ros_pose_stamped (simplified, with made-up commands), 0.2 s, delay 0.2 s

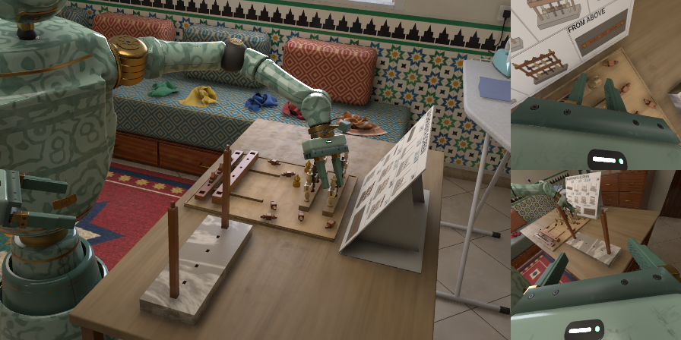R 461 -157 264, 36 88 -33, 93 -38 0, 110. L 550 533 95, 53 -20 -82, -35 -94 0, 34. Base. Camera 1219 -505 752, -60 66 -46, 72 69 6
right_pose: {position: {x: 0.4613, y: -0.1572, z: 0.2638}, orientation: {x: -0.677, y: -0.453, z: -0.481, w: 0.325}}
right_gripper: {position: 0.1100}
left_pose: {position: {x: 0.5500, y: 0.5328, z: 0.0945}, orientation: {x: 0.940, y: -0.170, z: 0.292, w: 0.054}}
left_gripper: {position: 0.0337}
base: {forward: 0.0000, left: 0.0000, turn_left: 0.000}

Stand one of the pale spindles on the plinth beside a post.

right_pose: {position: {x: 0.4615, y: -0.1574, z: 0.2636}, orientation: {x: -0.677, y: -0.453, z: -0.481, w: 0.324}}
left_pose: {position: {x: 0.5500, y: 0.5330, z: 0.0945}, orientation: {x: 0.940, y: -0.169, z: 0.293, w: 0.052}}
left_gripper: {position: 0.0000}
